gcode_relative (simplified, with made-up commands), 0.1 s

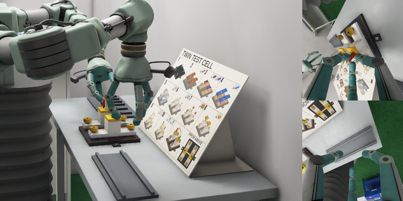R 361 -410 170, 1 0 -100, -86 -52 0, 55, tips 0 -36 146, 31 18 147, -31 17 147. L 390 -6 103, -2 -76 -65, 4 65 -76, 15, tips 0 15 147, 13 -8 147, -13 -8 147. Base. Camera 10 -1537 535, 32 91 -27, 95 -32 4

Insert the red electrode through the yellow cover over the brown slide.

T1 G91 G1 X0.0 Y0.0 Z0.0 A0.0 B0.0 C0.0 S55.2
T2 G91 G1 X0.3 Y8.2 Z6.7 A0.7 B-0.1 C0.0 S22.7
T2 M100 (thumb) 0.0 6.9 0.0
T2 M100 (index) 5.9 -3.8 0.0
T2 M100 (middle) -6.1 -3.2 -0.6
